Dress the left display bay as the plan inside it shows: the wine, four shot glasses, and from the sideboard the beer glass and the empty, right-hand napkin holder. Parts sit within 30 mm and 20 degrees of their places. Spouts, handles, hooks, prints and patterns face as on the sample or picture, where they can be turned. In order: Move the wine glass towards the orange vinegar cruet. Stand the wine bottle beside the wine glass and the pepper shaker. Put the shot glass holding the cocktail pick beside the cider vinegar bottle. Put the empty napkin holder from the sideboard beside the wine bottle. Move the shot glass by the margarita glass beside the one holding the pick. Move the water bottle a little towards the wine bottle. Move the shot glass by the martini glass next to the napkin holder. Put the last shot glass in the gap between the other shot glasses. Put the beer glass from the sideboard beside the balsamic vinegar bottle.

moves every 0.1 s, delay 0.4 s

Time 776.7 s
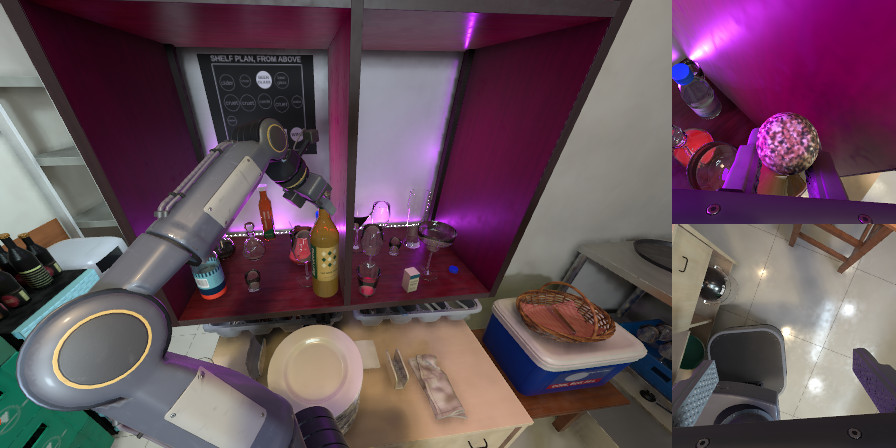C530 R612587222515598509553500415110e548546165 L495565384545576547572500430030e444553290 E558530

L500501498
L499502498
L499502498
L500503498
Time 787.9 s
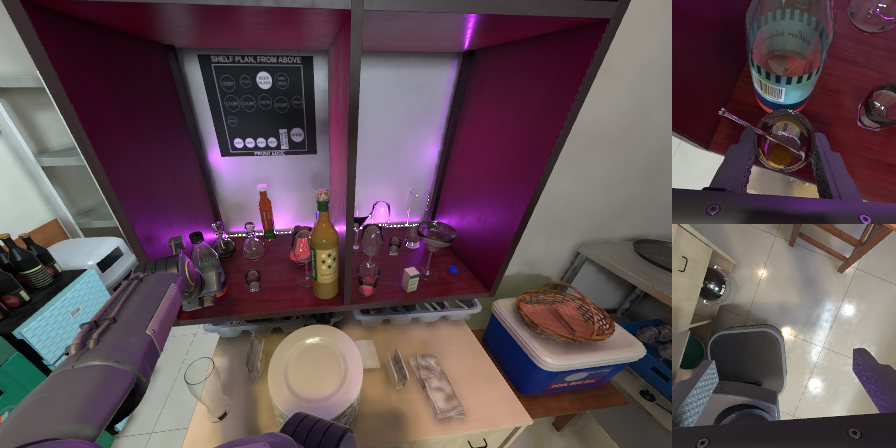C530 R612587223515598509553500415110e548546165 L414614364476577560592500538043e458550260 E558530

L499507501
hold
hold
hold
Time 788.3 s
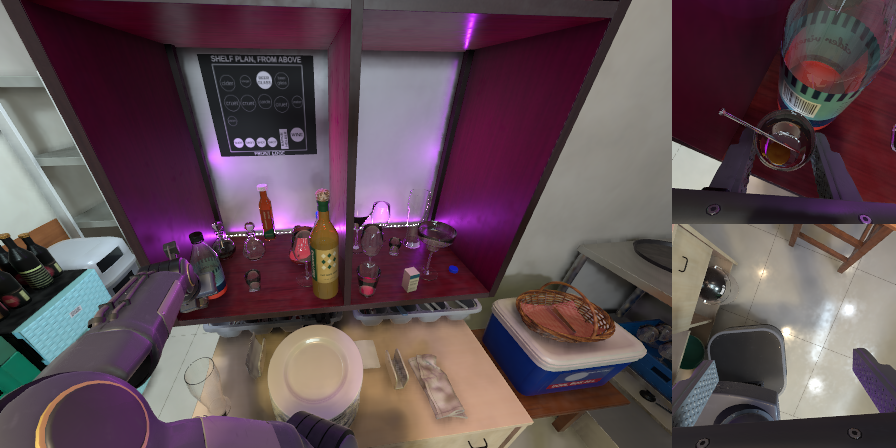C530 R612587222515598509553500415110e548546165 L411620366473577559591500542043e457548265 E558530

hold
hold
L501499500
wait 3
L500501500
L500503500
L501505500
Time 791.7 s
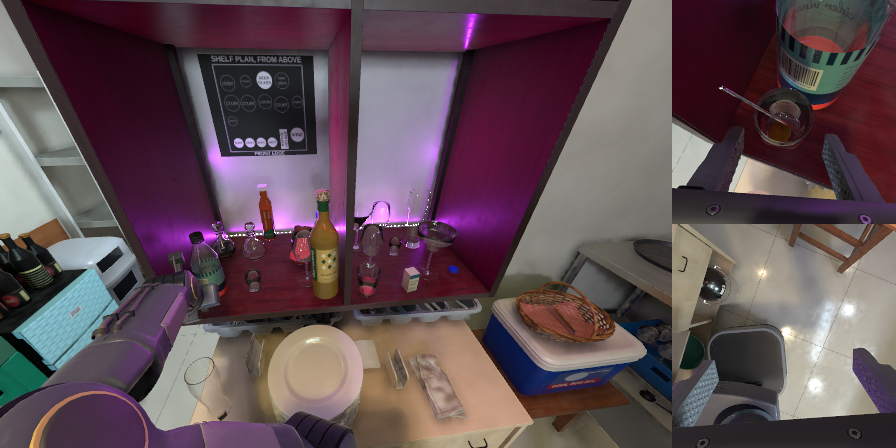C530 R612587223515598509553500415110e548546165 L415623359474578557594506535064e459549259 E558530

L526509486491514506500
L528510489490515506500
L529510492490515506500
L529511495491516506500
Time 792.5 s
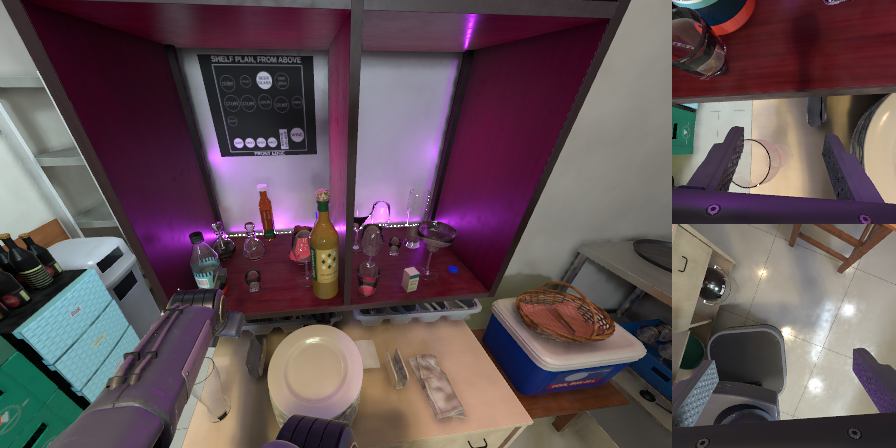C530 R612587223515598509553500415110e548546165 L435630348479586546596528492064e464551250 E558530

L533511502493518505500
L533510503493517505500
L534510503493517505500
L535510503494518505500
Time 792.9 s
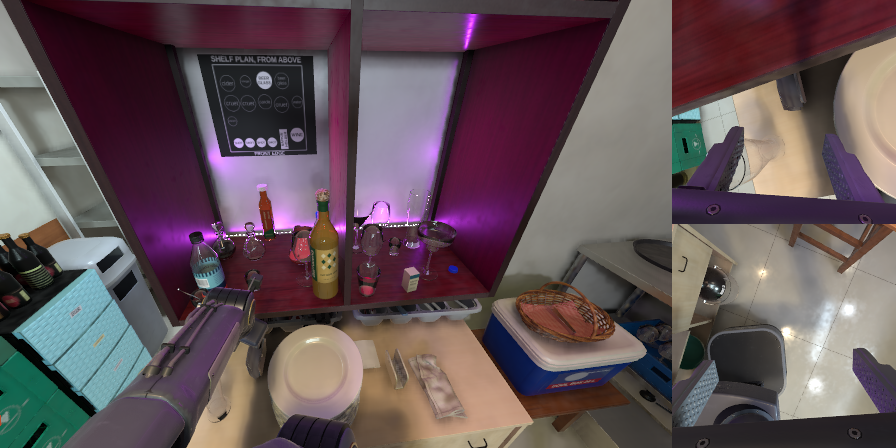C530 R612587223515598509553500415110e548546165 L447634347482589541590532469064e463551252 E558530

L534509503495518505500
L534508502495518505500
L534508502496517505500
L536509502496518506500
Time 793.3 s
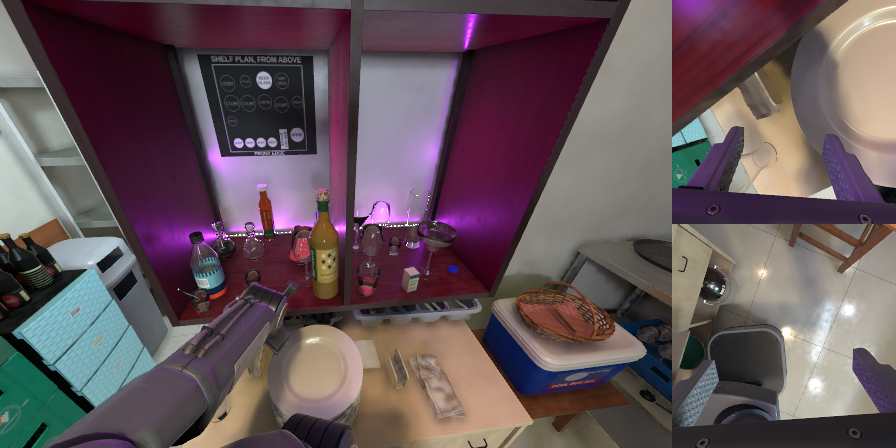C530 R612587223515598509553500415110e548546165 L462639348484592536575535444064e461548260 E558530

L536509503497518506500
L535509503497518506500
L535509502497519506500
L535509502497518506500
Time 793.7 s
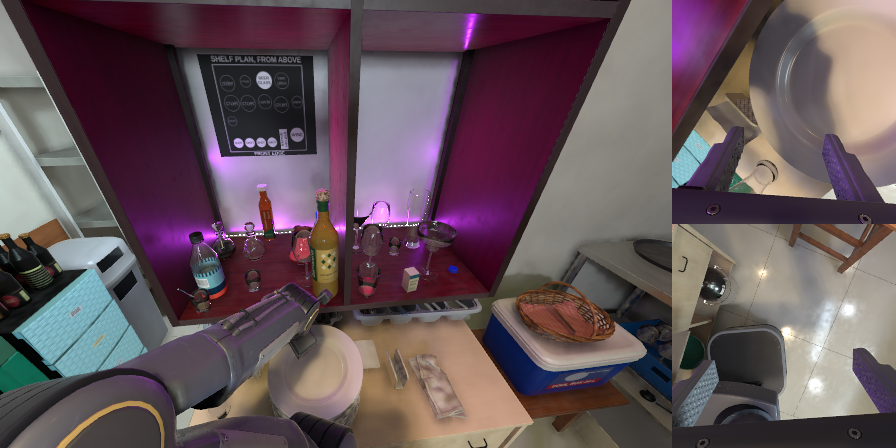C530 R612587223515598509553500415110e548546165 L477643349485593534555536425064e460546270 E558530

L535509503498518506500
L534510503498518506500
L534511503498518506500
L533511504498518506500
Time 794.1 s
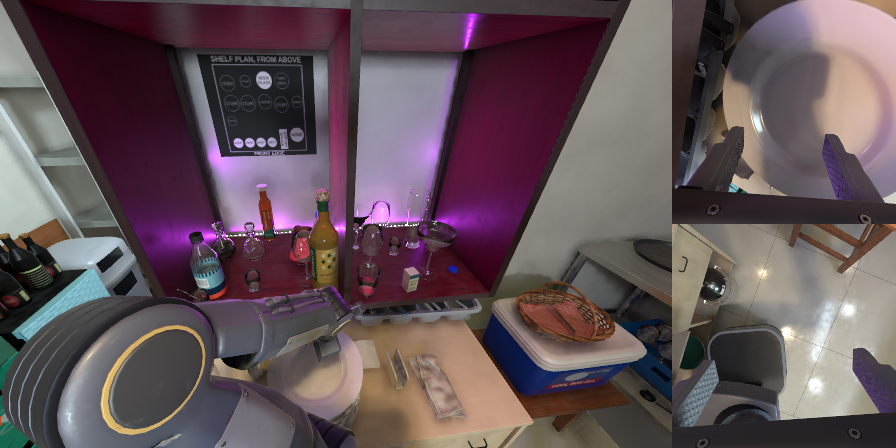C530 R612587223515598509553500415110e548546165 L494647350485593533525536410064e463543285 E558530

L532512504499518506500
L531513504499518506500
L531514504499518507500
L530515505500518507500
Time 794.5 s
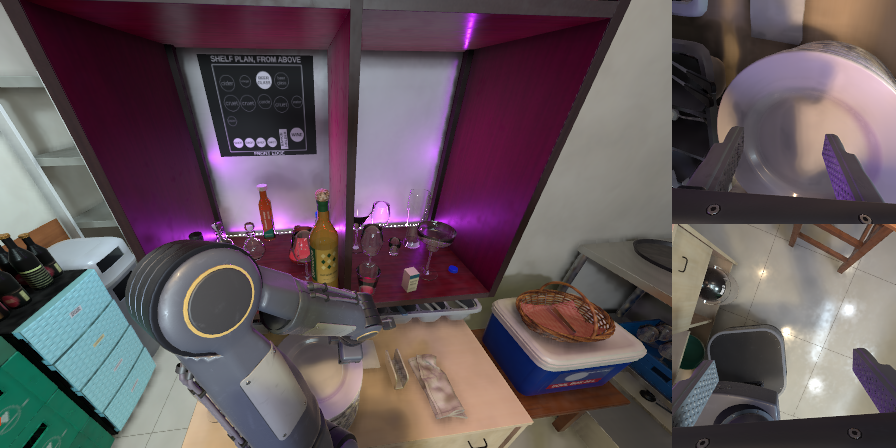C530 R612587222515598509553500415110e548546165 L507651351485593534500535406064e470542302 E558530

L528516505500518506500
L526516505500517506500
L525517505500517506500
L524518506500517507500
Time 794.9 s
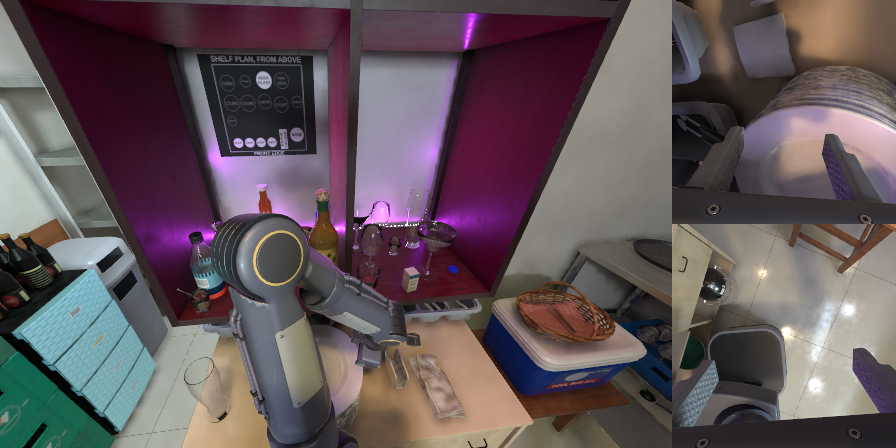C530 R612587222515598509553500415110e548546165 L520657353485592537472532410064e482545317 E558530

L522520506501517507500
L521521506501517507500
L519522506501518507500
L517523506501517507500
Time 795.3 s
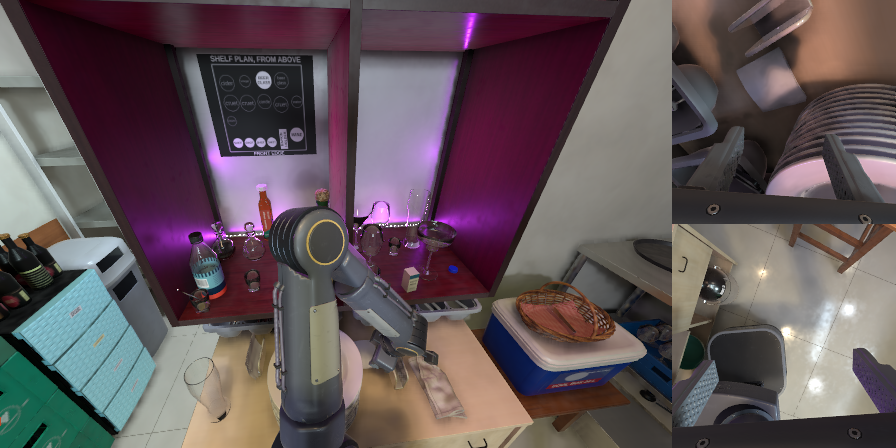C530 R612587222515598509553500415110e548546165 L532665355486590540446527420064e495550329 E558530

L513519505501514506500
L509515503500511504500
L504508501500506502500
hold
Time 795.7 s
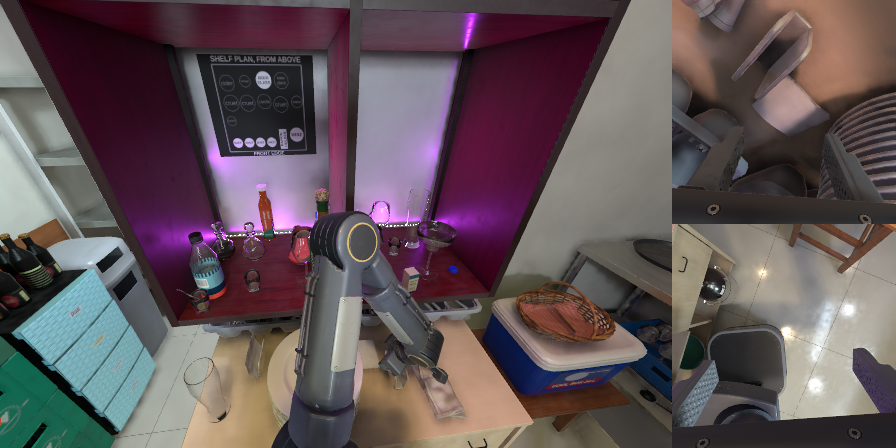C530 R612587222515598509553500415110e548546165 L542676359487588546423520440064e508558338 E558530

L500499500
hold
L499500500500501500500
L501504500500504502500
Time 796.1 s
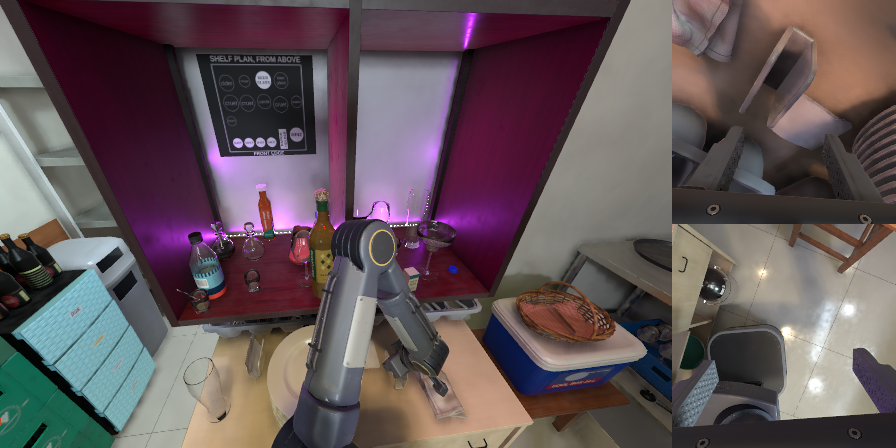C530 R612587222515598509553500415110e548546165 L545680360488588547416517448064e512561340 E558530

L504509501501507503500
L506515502501510505500
L506518503501512506500
L506517503501512506500
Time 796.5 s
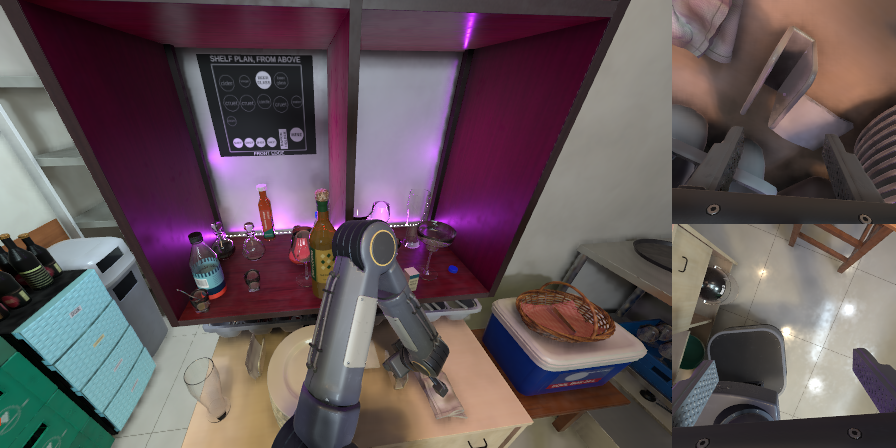C530 R612587222515598509553500415110e548546165 L546681360489587548414515452064e513562341 E558530

L504515502501511504500
L502514502500509503500
L501514502500508504500
L500515502500509504500
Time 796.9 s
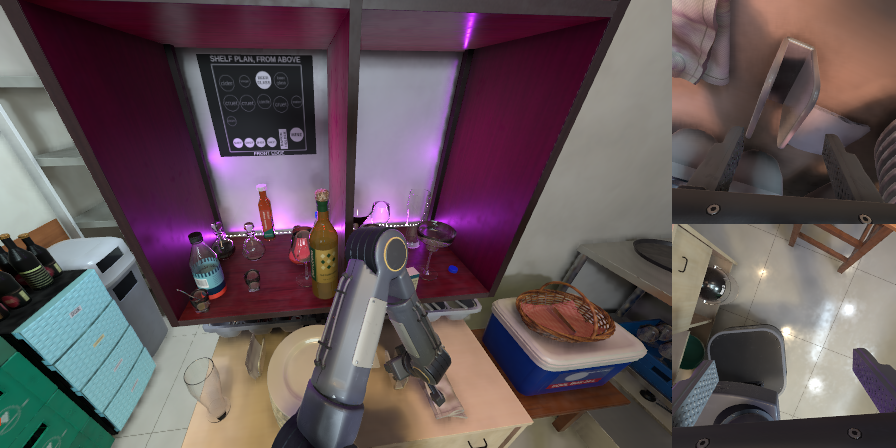C530 R612587222515598509553500415110e548546165 L548689361490586551406508467064e520568344 E558530

L499516501499509503500
L499516501499508502500
L499513501499507502500
L499507500
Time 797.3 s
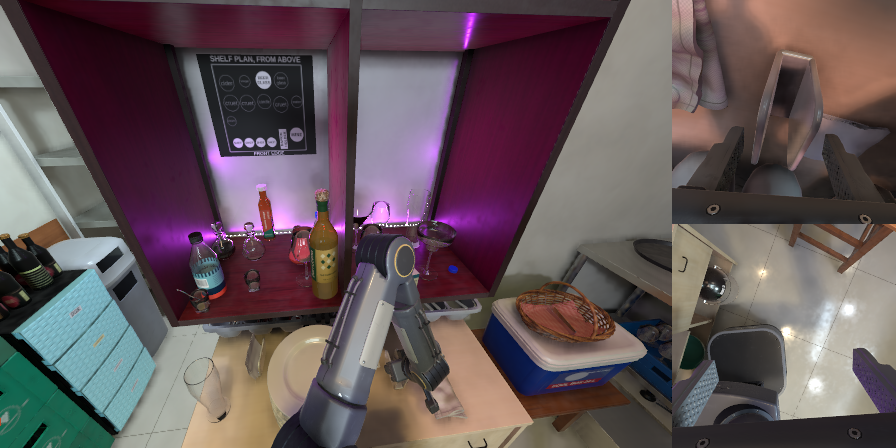C530 R612587222515598509553500415110e548546165 L549694362491585552403503478064e525573346 E558530

hold
hold
hold
hold
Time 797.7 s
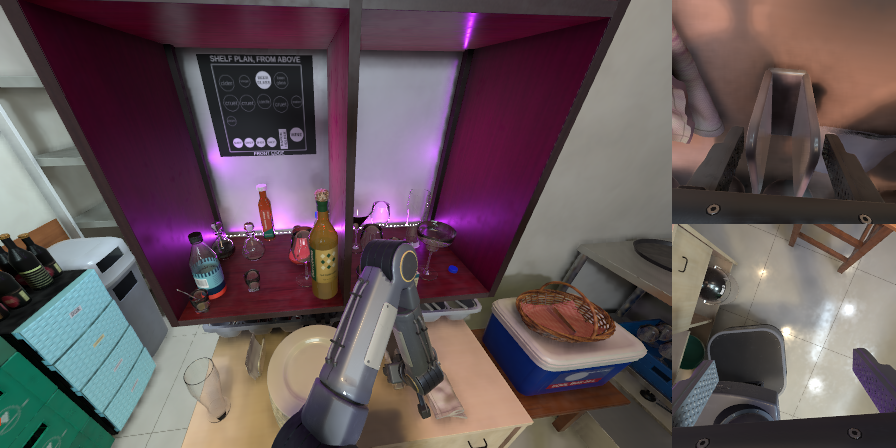C530 R612587222515598509553500415110e548546165 L549700362493586551401500487064e527578348 E558530

hold
L499499500
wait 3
L499499499501500500474
hold
L499500500500500500500
L499500500
hold
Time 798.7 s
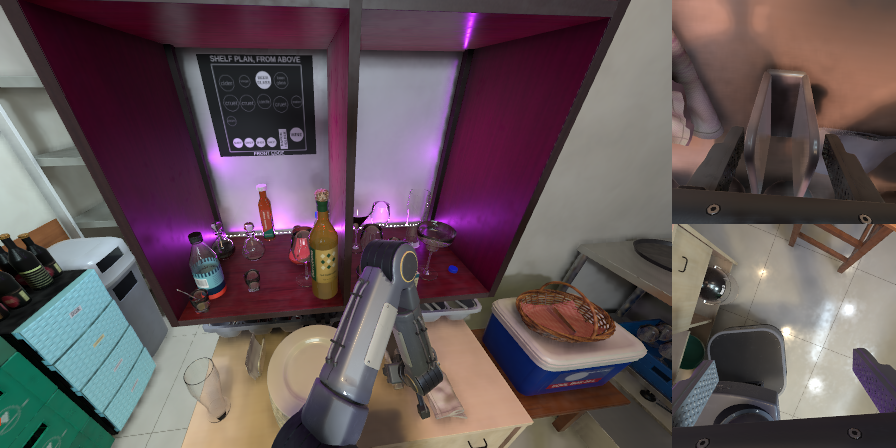C530 R612587222515598509553500415110e548546165 L549700363494586551401500487064e527578348 E558530

hold
hold
L499499500500500500493
L499499500500500500504
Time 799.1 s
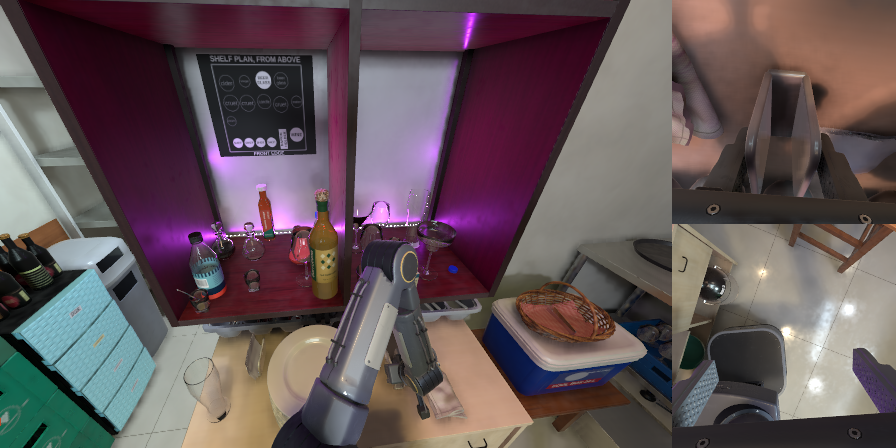C530 R612587222515598509553500415110e548546165 L548700363493585552401500487044e527578348 E558530

hold
L500499499
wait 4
L499492500
L499483499
L498474498
L496468496500499500500
L491460493
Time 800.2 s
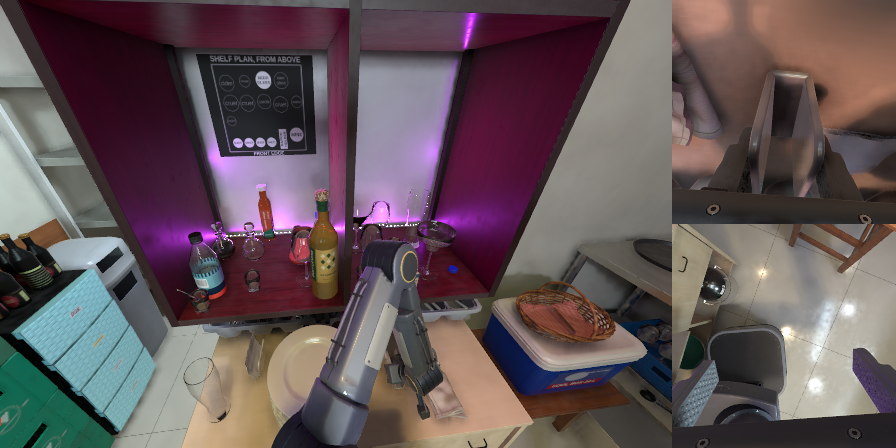C530 R612587222515599509553500415110e548546164 L548699363493585551401500487044e526577347 E558530

L486454489500499500500
L480453486
L476454484500498500500
L473455483
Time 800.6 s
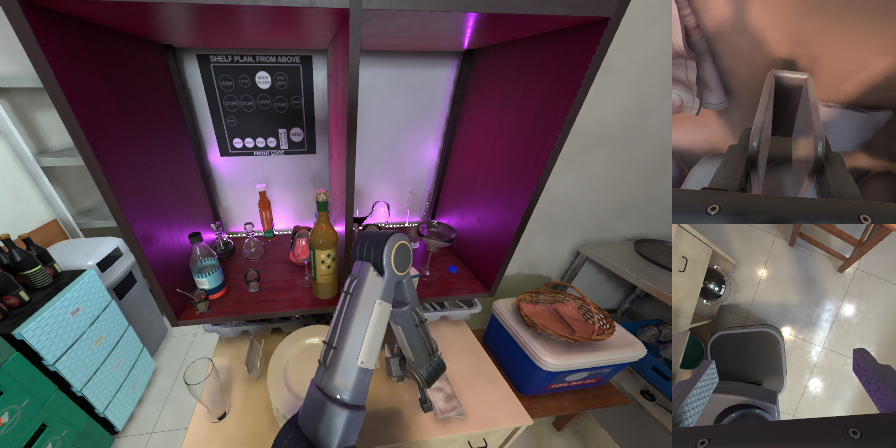C530 R612587222515599509553500415110e548546164 L547686361493586551401500486044e518565341 E558530

L473457483500498500500
L472457483500498501500
L471457484500498501500
L469457485500498500500
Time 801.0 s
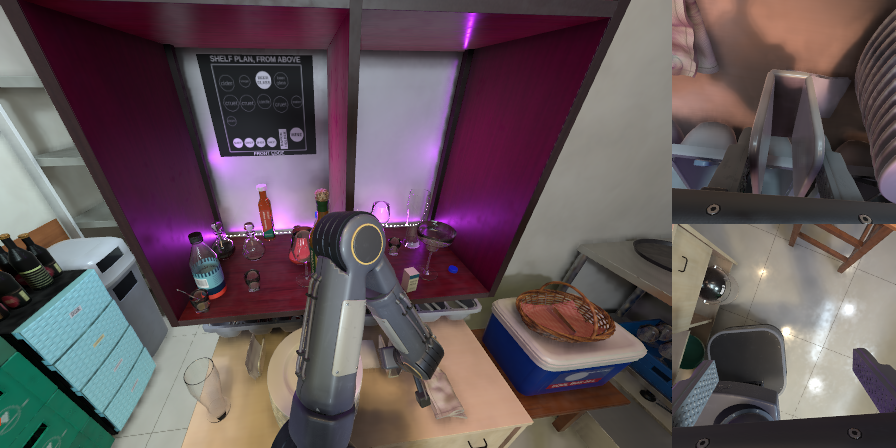C530 R612587222515599509553500415110e548546165 L536663354492586551401501484044e499550328 E558530

L468458487501498500500
L467458489501498501500
L466458491500497501500
L464459493499497500500
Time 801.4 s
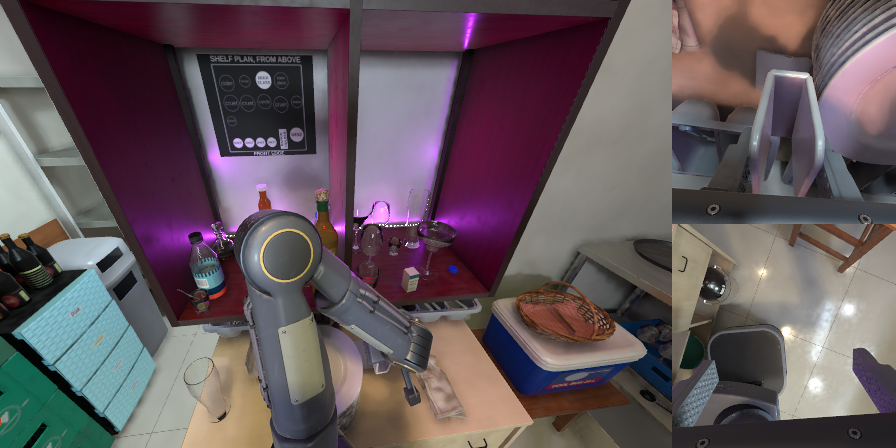C530 R612587223515599509553500415110e548546165 L523645347491586551402501482044e474543309 E558530

L463462496500497500500
L458463500500496500500
L456467504500496501500e471526460
L453472510500496501500e479523466
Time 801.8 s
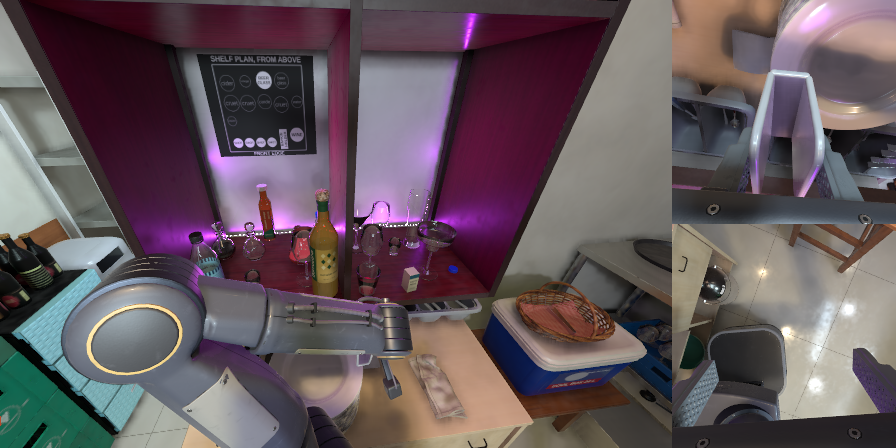C530 R612587223515599509553500415110e548546165 L511630344489586550402500479044e450549288 E558530

L453477515501496501500
L454482522501496501500
L454486529501496501500
L461492536500496501500
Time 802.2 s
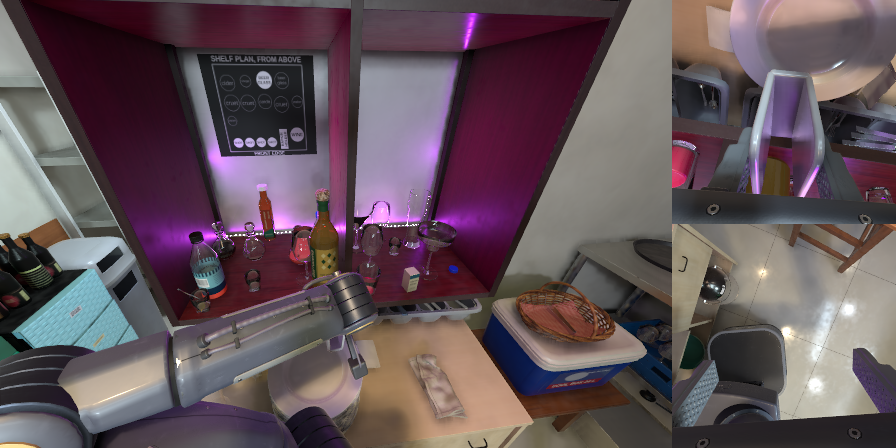C530 R612587223515598509553500415110e548546165 L490615346487586549404501473044e437560271 E558530

L467497542
L477502544501499501500
L486505540
L493507532501502501500
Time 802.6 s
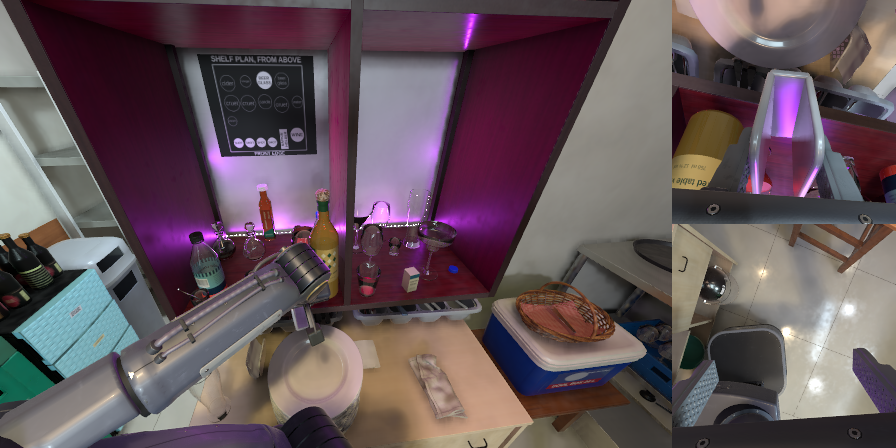C530 R612587223515598509553500415110e549546165 L474611357485586549405501469044e434564268 E558530

L497509523501503501500
L498510514501504501500
L500510507501503500500
L500506502501502500500
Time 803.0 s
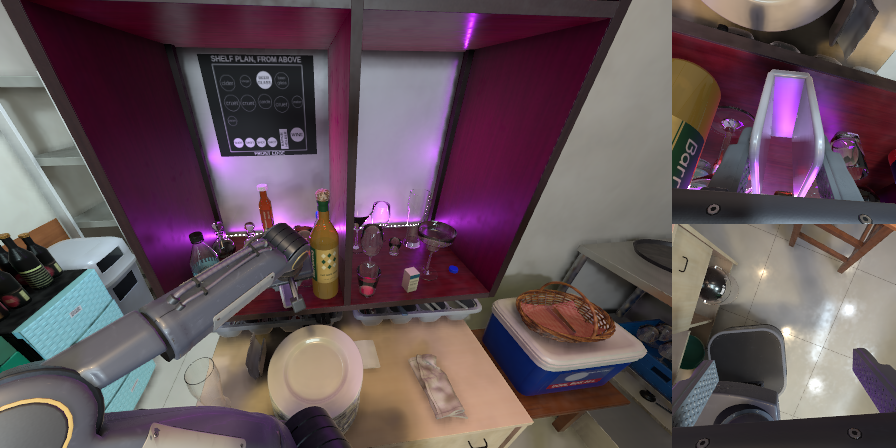C530 R612587222515598509553500415110e548546165 L468614374485586549404500471044e437559277 E558530

L500501500
hold
hold
hold
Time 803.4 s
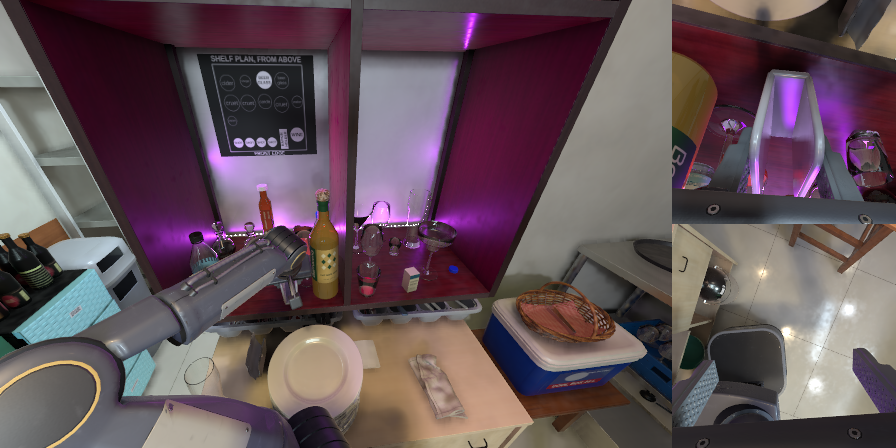C530 R612587222515598509553500415110e548546165 L467618376487586550403500474044e437558279 E558530

L501501500
L501504500
L501505500
L500505499
L500505499
L500505499
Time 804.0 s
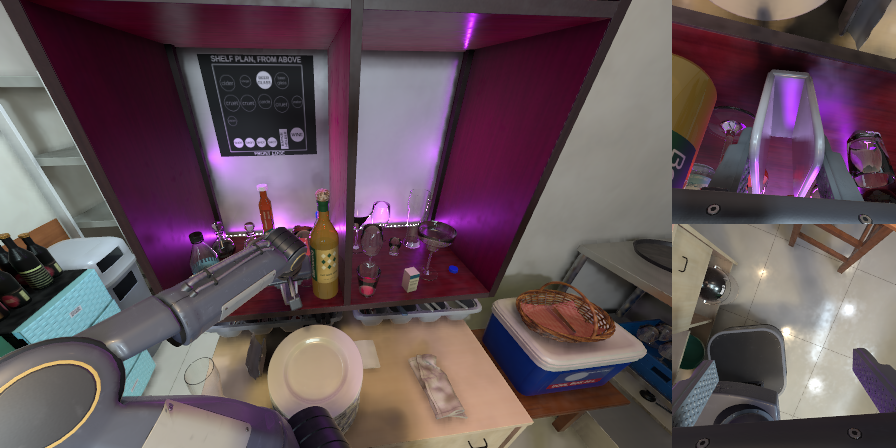C530 R612587222515598509553500415110e548546165 L468619377487585550403500474044e438558280 E558530

L500499500
hold
L500499500
hold
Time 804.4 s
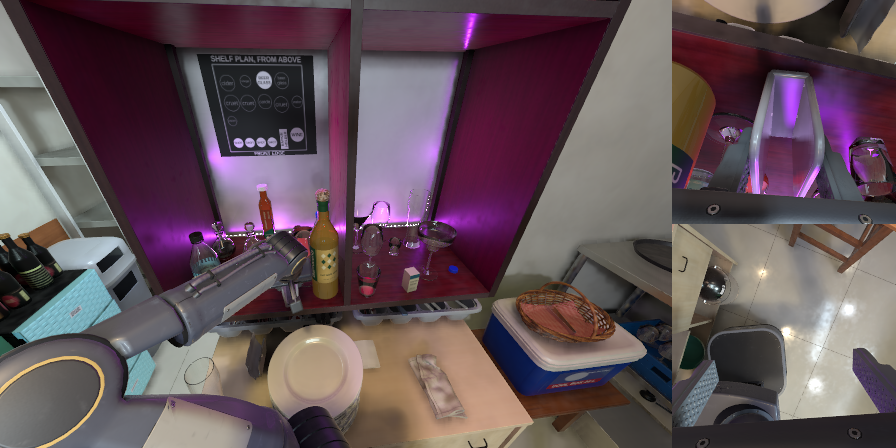C530 R612587223515598509553500415110e548546165 L468620377487585550403500474044e438558280 E558530

hold
hold
L500500500500500500520
hold
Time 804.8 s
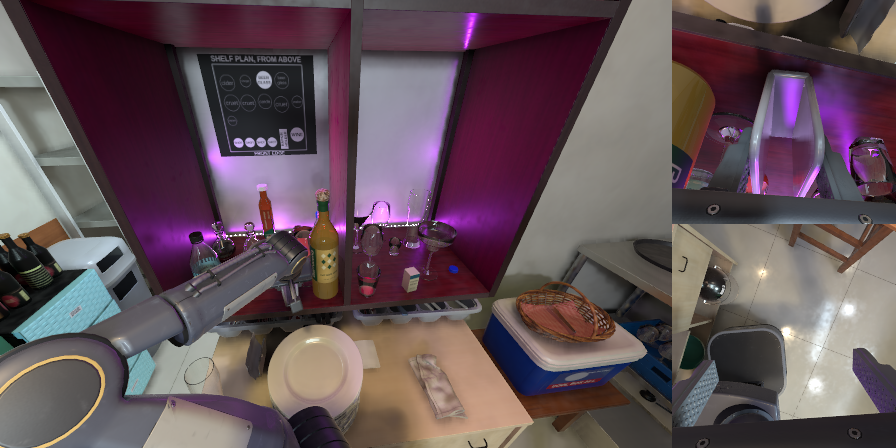C530 R612587222515598509553500415110e548546165 L468620377487585550403500474044e438558280 E558530

hold
hold
hold
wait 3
L501490497500501501500
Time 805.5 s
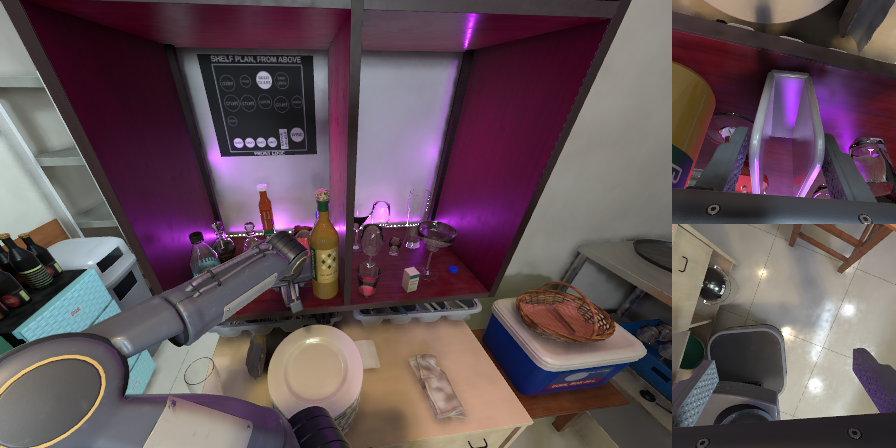C530 R612587222515598509553500415110e548546165 L468620377487585550403500474064e438558280 E558530

L501481495499502501500
L502478494499503501500
L503478494500503502500
L506478492500504502500
L510477489499505502500
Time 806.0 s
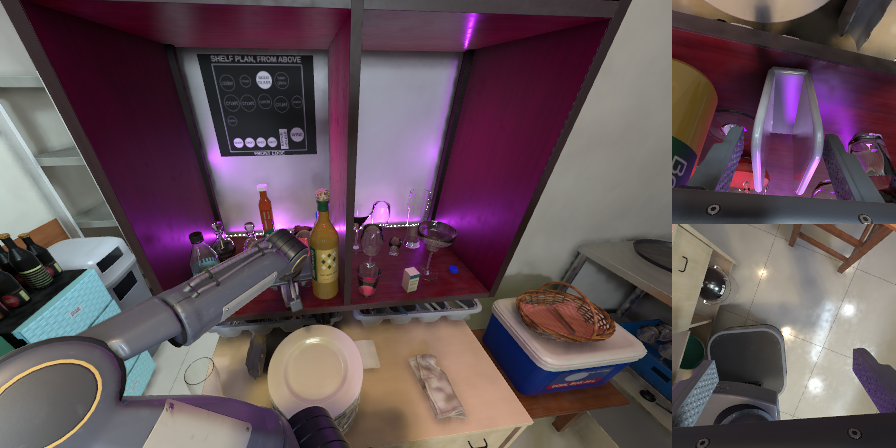C530 R612587222515598509553500415110e548546165 L468616376487586550403499476064e437558279 E558530

L517478484499507501500
L523480480500508501500
L530486477499509500500
L537492476499509499500
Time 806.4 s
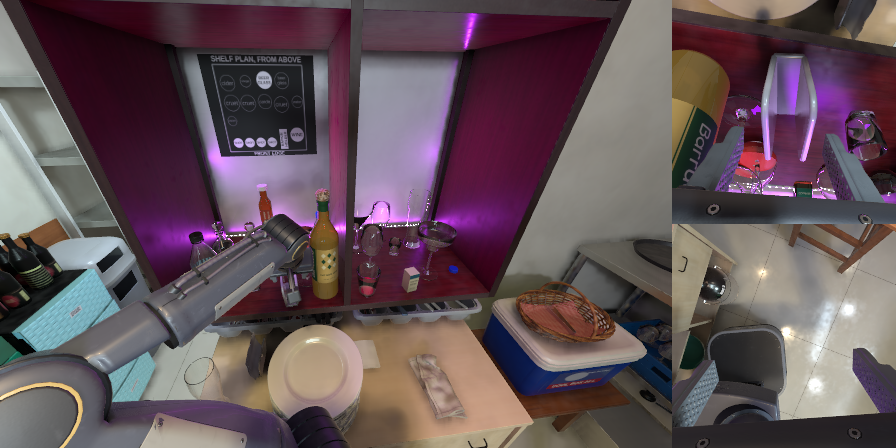C530 R612587222515598509553500415110e548546165 L472605371488586550402496483064e436560277 E558530

L545497477498510498500
L551501479498510497500
L553502484497509496500
L551501490496507496500
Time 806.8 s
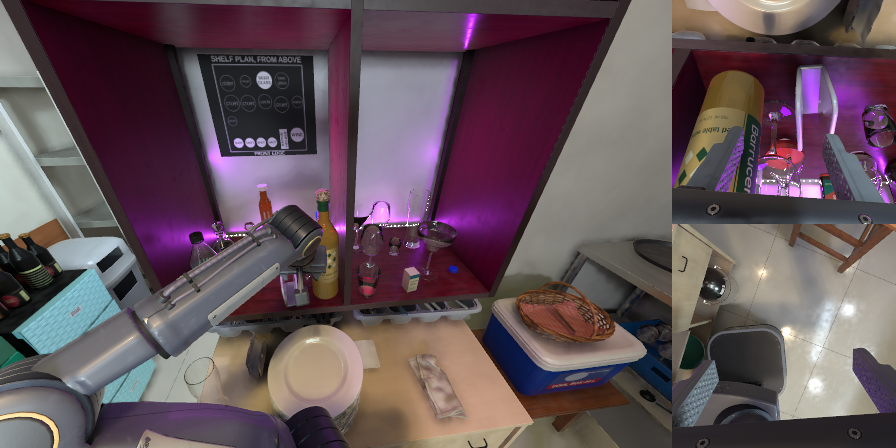C530 R612587223515598509553500415110e548546165 L483600363494586551400496495064e434562277 E558530

L546499497495505496500
L540496502495503495500
L534493506496502495500
L531492509496501496500
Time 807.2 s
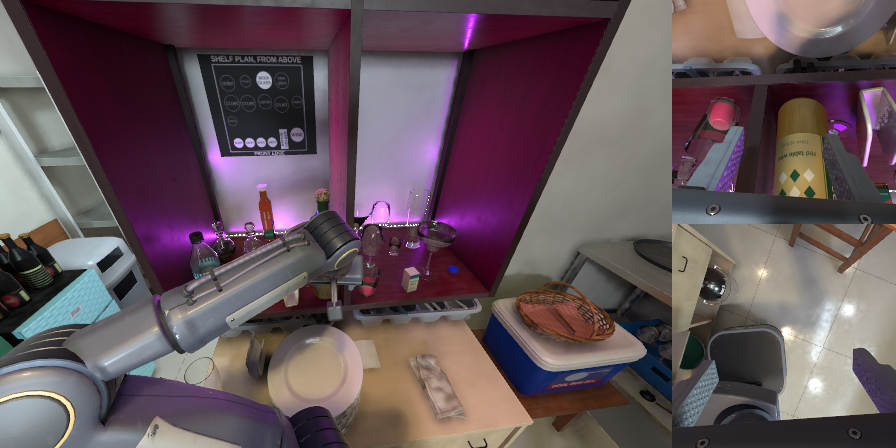C530 R612587223515598509553500415110e548546165 L505601356504588548400501507064e438557284 E558530

L530491513495500497500
L531489517495499497500
L533485523494498496500
L536482529493497495500
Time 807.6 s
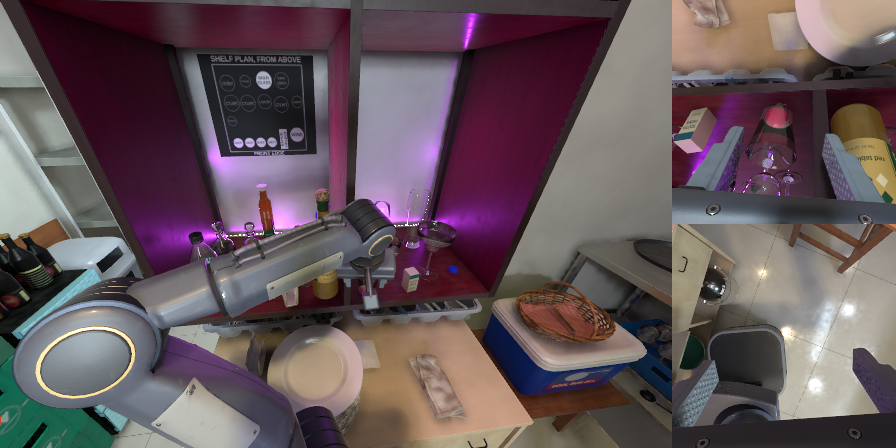C530 R612587223515598509553500415110e548546165 L522598358511591540401508510064e447551293 E558530

L535482535493496496500
L533482539494494497500
L528484542494492498500
L523485545495490498500
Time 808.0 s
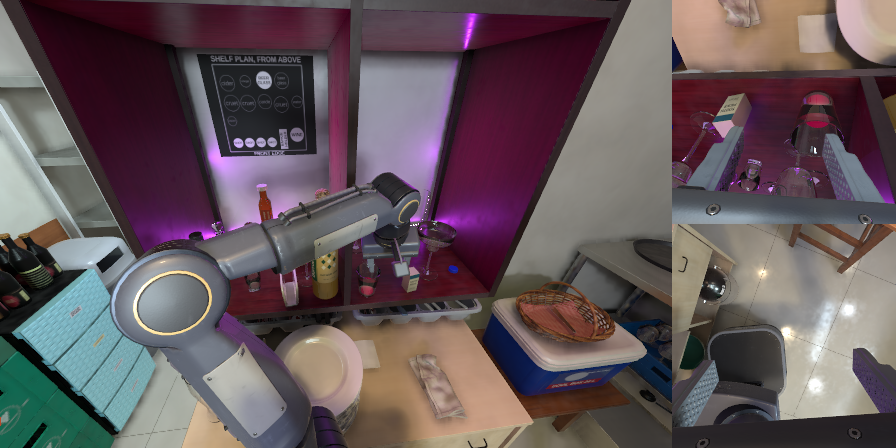C530 R612587222515598509553500415110e548546165 L535592367515593533401513507064e462545303 E558530

L518489548496488499500
L513493551497487500500
L507500550498486502500
L502506546499485503500
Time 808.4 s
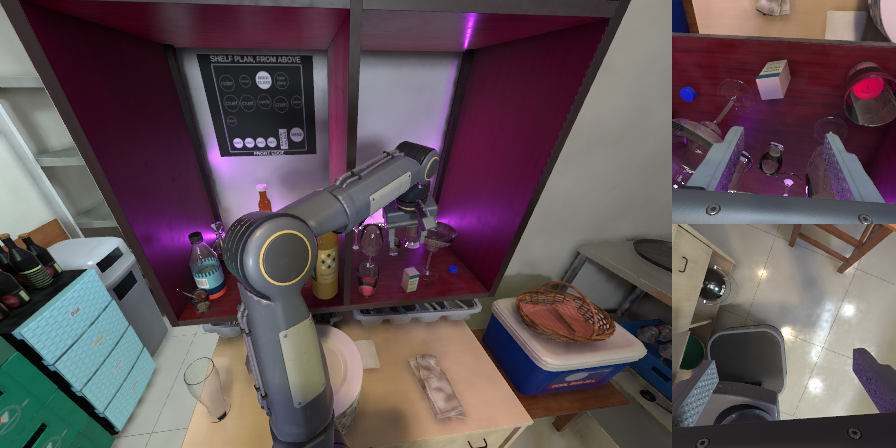C530 R612587222515598509553500415110e548546165 L549585387514596524402516491064e485544315 E558530

L499512540500486503500
L497517536501487504500
L496525532500488504500
L497532528500489504500
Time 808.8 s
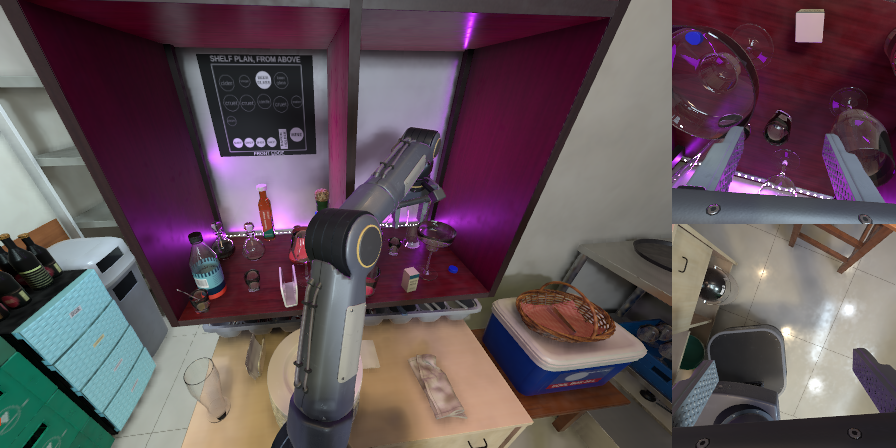C530 R612587222515598509553500415110e548546165 L552585406507597523405513473064e507552330 E558530

L497533522499492503500
L498527514499495502500
L498515506500497501500
hold
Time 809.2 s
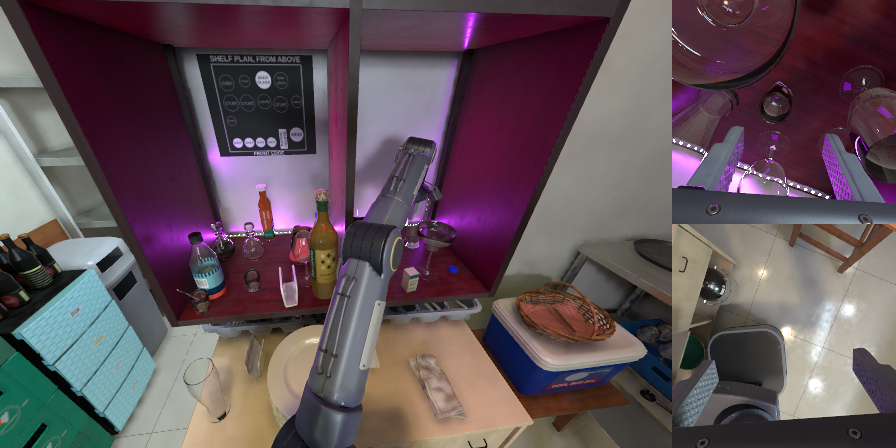C530 R612587222515598509553500415110e548546164 L551596420497597522410507456064e518566342 E558530

hold
hold
hold
hold
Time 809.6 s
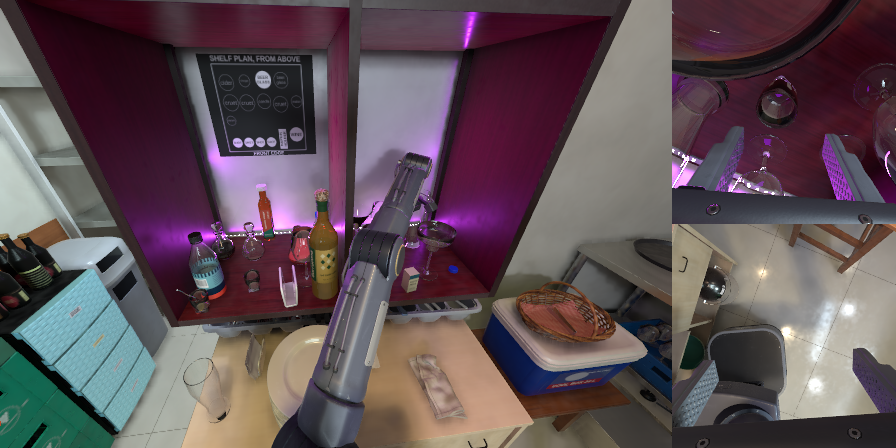C530 R612587222515598509553500415110e548546164 L551604424494597521413505451064e519570346 E558530

hold
L499499498
hold
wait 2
L500496498503499502500
